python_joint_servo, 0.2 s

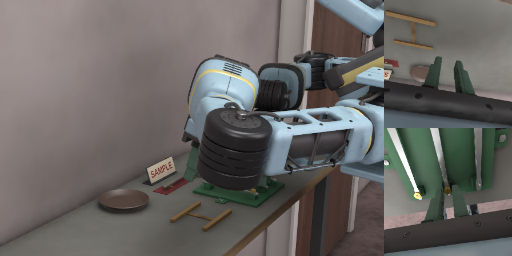R joints 116 15 -92 112 -95 89 95, 392 0 40, 0 0 -100, 4 -100 0, 16. L joints 125 71 -82 137 -97 92 -115, 418 298 141, 29 4 -96, 0 100 4, 24. Torso joints 352. Base. Camera -168 1344 570, 48 -84 -27, -87 -50 3
right.servo_j([2.030, 0.260, -1.599, 1.957, -1.661, 1.556, 1.657])
right.gripper.move(0.016)
left.servo_j([2.182, 1.239, -1.429, 2.386, -1.685, 1.612, -2.013])
left.gripper.move(0.024)
torso.move(0.352)
base.move(0.000, 0.000, 0.000)

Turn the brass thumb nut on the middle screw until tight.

right.servo_j([2.040, 0.262, -1.605, 1.954, -1.654, 1.549, 1.151])
